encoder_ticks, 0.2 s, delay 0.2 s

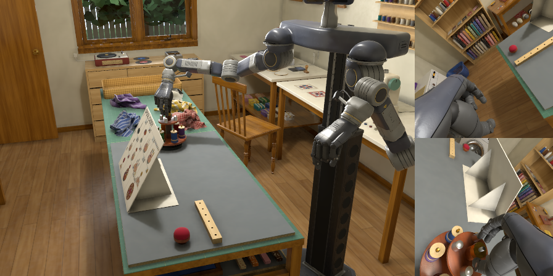R joints 81 71 -59 39 91 -89 -85, 404 -622 195, 0 0 -100, 80 60 0, 35, tips 15 22 124, 24 71 125, 6 72 126, -10 40 66, -21 39 59. L joints 70 52 -42 108 60 -102 -8, 443 357 316, 0 0 -100, -97 26 0, 19, tips 15 -23 124, 15 -70 125, 7 -43 74, -10 -40 66, -21 -39 60. Torso joints 726. Base. Camera 1309 999 841, -53 -75 -39, -81 58 -2
2967,2852,1381,2491,3078,1032,1086,35,15,22,124,24,71,125,6,72,126,-10,40,66,-21,39,59,2843,2642,1572,3278,2727,888,1957,19,15,-23,124,15,-70,125,7,-43,74,-10,-40,66,-21,-39,60,726,0,0,2048

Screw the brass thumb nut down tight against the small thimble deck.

2935,2869,1385,2426,3085,997,1002,35,15,22,124,24,72,125,6,71,125,-10,40,65,-21,40,59,2843,2642,1572,3279,2727,888,1957,19,15,-23,124,15,-71,125,7,-43,75,-10,-40,66,-21,-39,59,725,0,0,2048
